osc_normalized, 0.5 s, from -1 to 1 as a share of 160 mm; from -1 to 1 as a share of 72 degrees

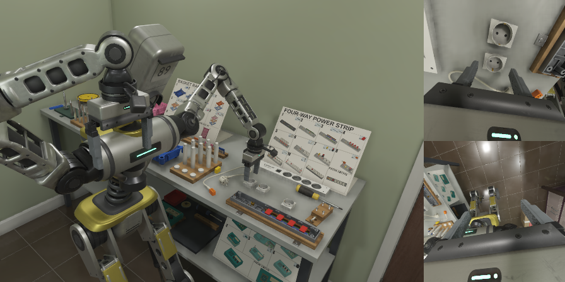R 282 -192 471, 0 0 -100, 0 -100 0, 110. L 195 504 54, 0 0 -100, 3 -100 0, 68. Base. Camera 775 -522 793, -55 70 -45, 77 64 5

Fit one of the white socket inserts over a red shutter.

[0.000, 0.000, 0.000, 0.000, 0.000, 0.000, -1.00, 0.001, -0.002, -0.211, -0.001, 0.001, -0.007, -0.24, 0.000, 0.000, 0.000]
